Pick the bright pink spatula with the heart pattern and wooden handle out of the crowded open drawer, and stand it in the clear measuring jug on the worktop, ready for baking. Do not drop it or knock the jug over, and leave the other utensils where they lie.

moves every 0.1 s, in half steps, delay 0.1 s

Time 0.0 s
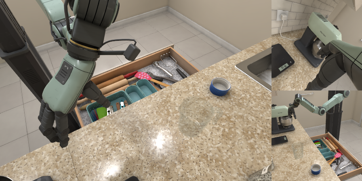C550 R463586302503600498432500427115t519487648i527625649m505626650r484626645e436577387

hold
R502500504500498500500t500503501i500496501m500496500r500496500
R503502508498494500500t500507501i500493501m500493500r500493500
R505508515494490499500t500510501i500490501m500490500r500490500
R508512523492484497500t500511500i500490500m500489500r500490500
R515514532490476497500t500510500i500490500m500489500r500489500
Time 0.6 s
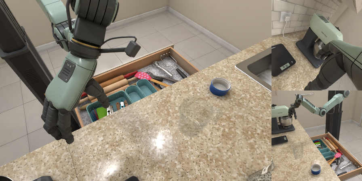C550 R464587305503600495436498423101t520496649i527616650m505617650r484617645e436580389

R518518538488472497500t500510500i500490500m500489500r500489500
R518522542486468497500t500511500i500490500m500489500r500489500
R518524546484466495500t500512500i500490500m500489500r500489500
R520524546484466495500t500511500i500490500m500489500r500489500
R518524546486466497500t500510500i500490500m500489500r500489500
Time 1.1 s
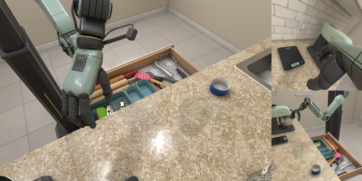C550 R470593315510598484461489408067t520513649i527599650m505599650r484600645e432597400

R518524546486466497500t500509500i500490500m500489500r500489500
R520524544486466495500t500509500i500489500m500489500r500490500
R520524544486466495500t500509500i500494500m500495500r500495500
R518524544484466495500t500503500i500496500m500497500r500497500
R518524546484466496500t500503500m500499500
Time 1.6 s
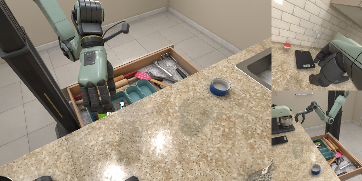C550 R476599327520595475492476403039t520527649i527585650m505585650r484586645e423612414

R520524546484466496500t500502499i500497499m500498499
R520526546484466496500t500506499i500495499m500497500r500499500
R520526546482466498500t500501500i500500499m500499500
R522526546482468498500i500501500m500501500
R522526546482468498500
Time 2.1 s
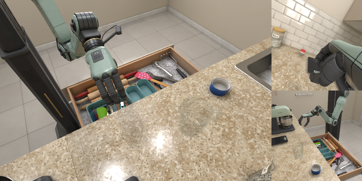C550 R482606339530590468522460411033t520530648i527582649m505583650r484584645e411624429

R520526544482466498500m500501500
R518526544482466498500
R520526544482468498500
R520524544482468500500
R520526546482466500500
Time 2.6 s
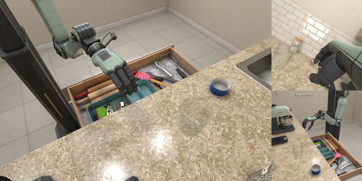C550 R489612352541583463547446430035t519529649i527583650m505584650r484584645e399630441

R520526546482466500500
R522526544482466500500
R522526544482468502500
R522528546482468504500
R524528546479468506500
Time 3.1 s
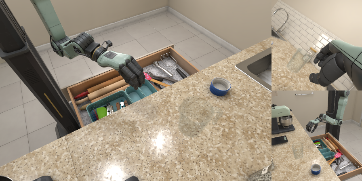C550 R495619364550578463566437459035t519529649i527583650m505584650r484584645e391632449

R524526546479468506500
R522526546479468506500
R522526546479470508500
R524528546479470508500
R524528546479468508500
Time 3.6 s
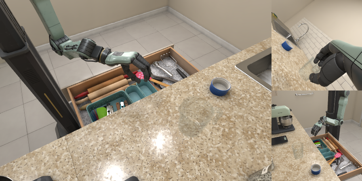C550 R501626377556574462578438494035t519529649i527583650m505584650r484584645e388632453

R524526546479468508500
R524526546479470508500
R522526546479470508500
R522524548479470510500
R524524546479470512500
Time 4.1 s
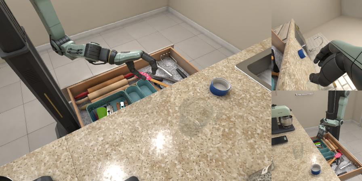C550 R508633390561571464579447529035t519529649i527583650m505584650r484584645e389632453

R524524546479472512500
R524524546479472514500
R524524546479472514500
R524524546479474514500
R524524546479474514500
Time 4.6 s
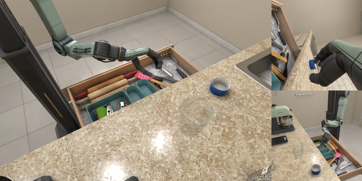C550 R515640403561571465573466559035t519529649i527583650m505584650r484584645e393632451

R522524546479472514500
R522524544481472514500
R524526542483474514500
R524530542488478517500
R524536538494482522500
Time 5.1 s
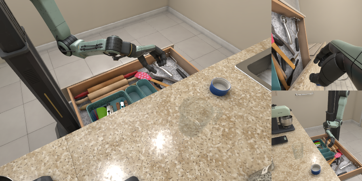C550 R522647415560573466559489580035t519529649i527583650m505584650r484584645e400630449

R525542535502486524500
R525546531511492527500
R526550527515496530500
R526550525517498530500
R522546522517498528500
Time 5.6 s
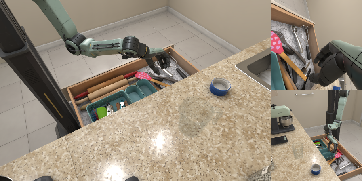C550 R528661424542587476553497585035t519529649i527583650m505584650r484584645e413627445

R516538518516498524500
R513528513510500517500
R509518509507500511500
R504508504
hold
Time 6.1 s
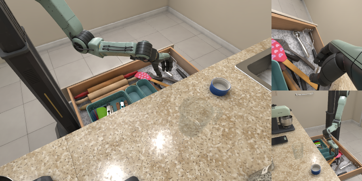C550 R531669428526595487553497585035t519529649i527583650m505584650r484584645e425621441

hold
R500500500
R502510500
R502524498
R504542496
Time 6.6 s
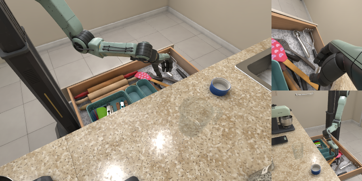C550 R532671428527595487553497585035t519529649i527583650m505584650r484584645e425621441

R507554495
R507558495500500502500
R505556494
R504548496
R504538498
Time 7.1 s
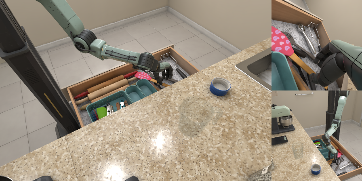C550 R533686427525596487553498585035t519529649i527583650m505584650r484584645e428619440

R504528498
R502524498
R500516500
R500508500
R500504500
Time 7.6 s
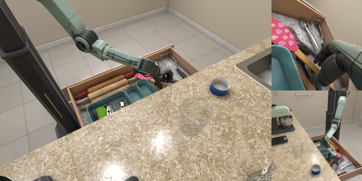C550 R534693427526596487553498585035t519529649i527583650m505584650r484584645e430618439

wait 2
Rt500502500i500499500m500499500r500498500
Rt500505500i500496500m500495500r500495500
Rr500495500
Rt500505500i500496500m500495500r500495500
Rt500504500i500496500m500495500r500495500
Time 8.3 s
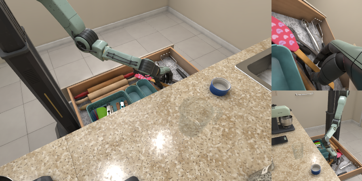C550 R534693426526596487553498585027t520534649i527580650m505580650r484579645e430618439

Rt500504500i500496500m500495500r500495500
Rt500504500i500496500m500495500r500495500
Rt500499500i500496500m500501500r500495500
Rt500501500i501500500m500499500
Rt500508498i500498499m500498499
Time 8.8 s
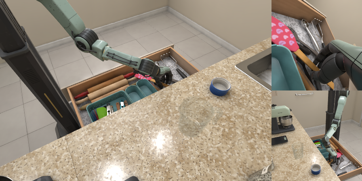C550 R534693426526596487553498585021t520536649i527575650m505576650r484572646e430618439

Rt501515496i500495498m500496499
Rt501518495i499492498m500495498
Rt502516496i499491498m500494498
Rt502515496m500493498r500499500
Ri500490497
hold
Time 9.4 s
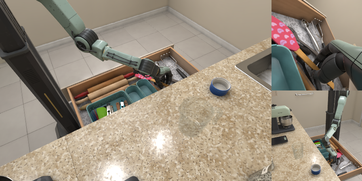C550 R534693426526596487553498585016t520540649i527575650m505575650r484571645e430618439

hold
R500496502
R500490504500500498500
R497482506498500498500
R493474507498500498500
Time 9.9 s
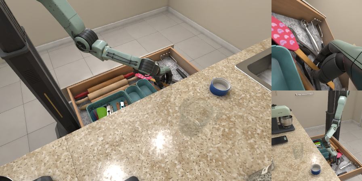C550 R534692427527595487553497585016t520539649i527575650m505575650r484570645e430618439

R489460513497500494500
R486448517493500489500
R484436521489500485500
R482426522488500481500
R480420520486500477500
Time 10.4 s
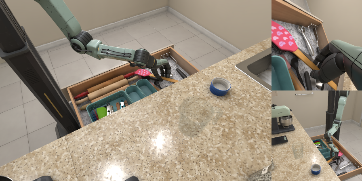C550 R531679430534592481553498585016t520539649i527575650m505574650r484570645e420624444

R483414514486500477500
R486410503484502476500
R489410491484502474500t500515495
R496416476484506478500
R502420460484510482500
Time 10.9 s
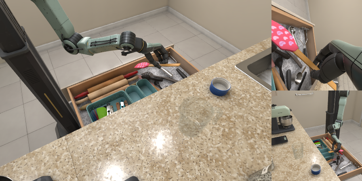C550 R527655432554578468553498585016t520539649i527575650m505574650r484570645e406629451

R507430444485514485500
R513436431485518489500
R515438425485520491500
R513438423485520491500
R514438421487520491500
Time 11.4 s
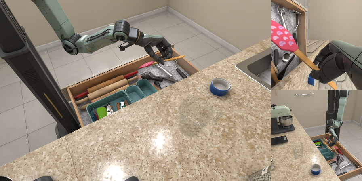C550 R530635415557565450564502577016t520539648i527575650m505574650r484570645e408629449

R515440423487520491500
R515440423485520491500
R515440423485520491500
R515440423485520491500
R516440421485520489500
